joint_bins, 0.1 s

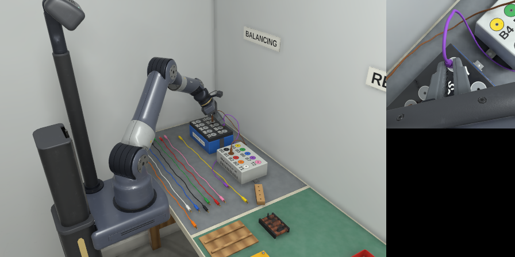R joints -36 55 62 -39 55 88, 628 265 150, 48 -30 -83, -53 -85 0, 11. Torso joints 550. Base. Camera -210 -995 966, 41 77 -49, 87 -49 -4

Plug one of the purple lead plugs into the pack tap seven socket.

128 130 129 125 125 132 0 128 128 128 128
